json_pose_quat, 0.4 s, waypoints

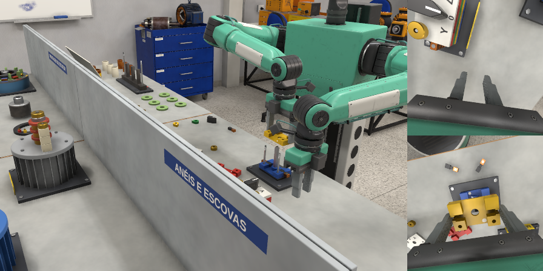R 540 144 149, 0 0 -100, 19 98 0, 89. L 707 345 109, 0 -1 -100, -100 5 0, 32. Base. Camera 1447 793 622, -61 -68 -40, -74 67 1
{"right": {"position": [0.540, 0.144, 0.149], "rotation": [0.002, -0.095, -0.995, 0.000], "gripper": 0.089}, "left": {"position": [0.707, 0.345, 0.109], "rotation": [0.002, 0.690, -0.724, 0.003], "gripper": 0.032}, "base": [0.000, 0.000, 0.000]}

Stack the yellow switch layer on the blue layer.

{"right": {"position": [0.541, 0.149, 0.143], "rotation": [0.002, -0.094, -0.996, -0.001], "gripper": 0.079}, "left": {"position": [0.709, 0.345, 0.104], "rotation": [-0.001, 0.673, -0.740, 0.004]}}
